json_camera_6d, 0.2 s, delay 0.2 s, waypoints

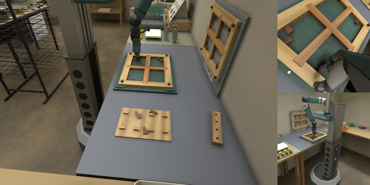R -5 -273 1194, 5 26 96, -9 96 -26, 31, tips 15 17 125, 15 81 125, 6 44 74. Base. Camera 1366, 1 -79 -62
{"arm": {"position": [-0.005, -0.273, 1.194], "rotation": [0.994, 0.073, -0.076, -0.090, 0.963, -0.256], "gripper": 0.031, "thumb": [0.015, 0.017, 0.125], "index": [0.015, 0.081, 0.125], "middle": [0.006, 0.044, 0.074]}, "base": [0.000, 0.000, 0.000]}

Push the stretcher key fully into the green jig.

{"arm": {"position": [-0.006, -0.277, 1.167], "rotation": [0.983, 0.119, -0.141, -0.152, 0.957, -0.249], "gripper": 0.026, "thumb": [0.015, 0.017, 0.124], "index": [0.016, 0.071, 0.125], "middle": [0.006, 0.044, 0.074]}, "base": [0.000, 0.000, 0.000]}
